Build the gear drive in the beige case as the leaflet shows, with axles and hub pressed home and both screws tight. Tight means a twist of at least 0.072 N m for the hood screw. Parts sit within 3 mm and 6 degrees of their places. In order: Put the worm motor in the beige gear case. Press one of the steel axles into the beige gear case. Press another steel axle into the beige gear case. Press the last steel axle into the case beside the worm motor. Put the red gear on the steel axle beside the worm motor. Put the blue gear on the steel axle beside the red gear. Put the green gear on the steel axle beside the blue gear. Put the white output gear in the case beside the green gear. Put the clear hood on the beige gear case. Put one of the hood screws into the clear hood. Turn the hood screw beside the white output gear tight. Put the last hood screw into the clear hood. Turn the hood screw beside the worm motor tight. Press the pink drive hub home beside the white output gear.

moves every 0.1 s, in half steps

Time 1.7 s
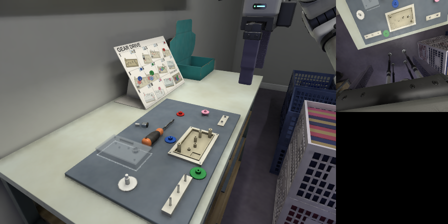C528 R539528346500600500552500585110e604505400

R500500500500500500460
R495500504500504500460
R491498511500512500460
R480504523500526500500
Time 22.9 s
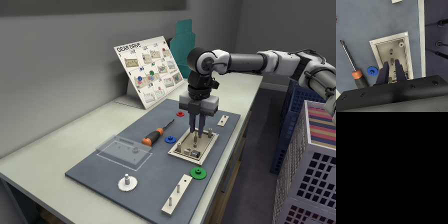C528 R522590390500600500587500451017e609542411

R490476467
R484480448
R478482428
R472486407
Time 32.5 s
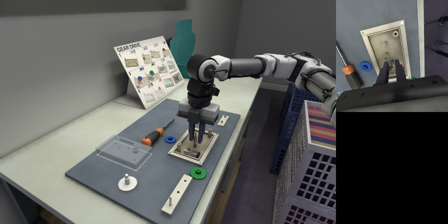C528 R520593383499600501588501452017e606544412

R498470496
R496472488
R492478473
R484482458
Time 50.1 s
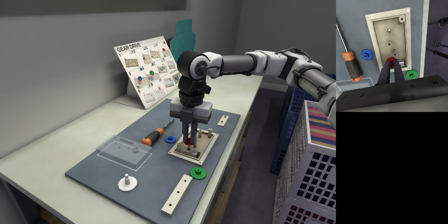C528 R514590378500600500591500459012e598542412

R500510500
R500512500
R500512500
R500512500
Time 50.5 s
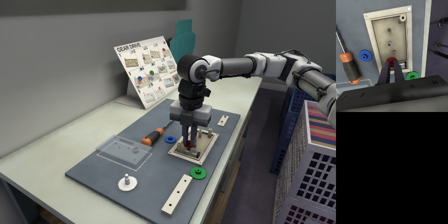C528 R514593378500600500591500459012e598543412

R500510500
R500510500
R500510500
R500510500
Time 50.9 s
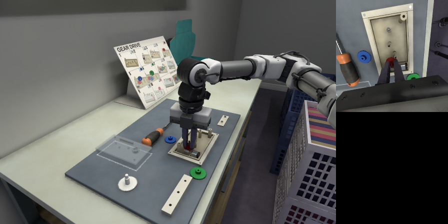C528 R514595378500600500591500459012e598544413

R500508500
hold
hold
R500500500500500500513
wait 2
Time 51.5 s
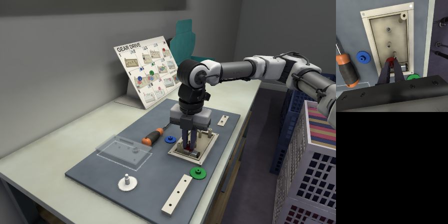C528 R514596378500600500591500459012e598544413

hold
hold
hold
hold
R500490500
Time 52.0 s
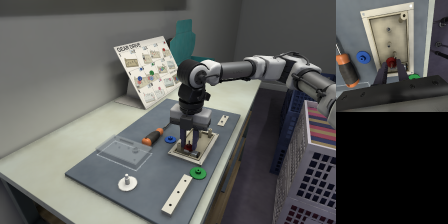C528 R515596378500600500591500459025e598544413

R500478500
R500470500
R500468500
R497470505
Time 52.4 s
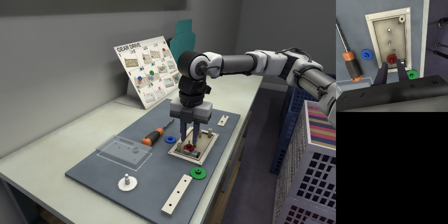C528 R514589378500600500591500459025e598541412

R490474512500502500500
R478480522500504500500
R469486530500506500500
R459494537501506498500
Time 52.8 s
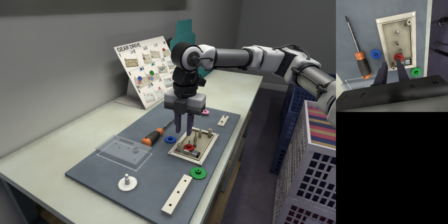C528 R509585383500600500590500456025e595539412

R454500544501508498500
R459506540502508501500
R469510532
R478516522502502501500
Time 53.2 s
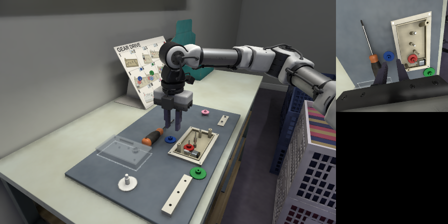C528 R501587391500600501588500452025e589539412

R487520513500502500500
R492516504
R497510501
R500506500
